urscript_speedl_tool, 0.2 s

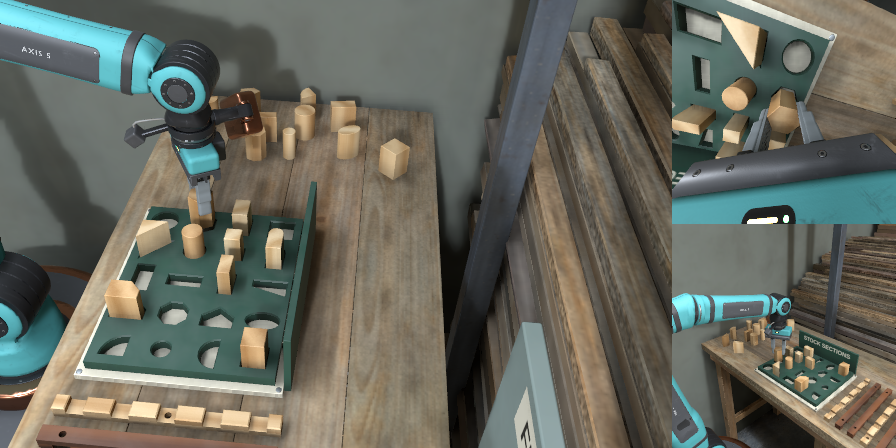R -192 710 848, 0 100 0, -43 0 90, 35. Camera 791, 3 67 75, 100 -4 0

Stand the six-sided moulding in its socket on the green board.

speedl(in_tool([-0.001, 0.002, 0.011, 0.00, 0.00, 0.00]), a=5)
rq_move(255)
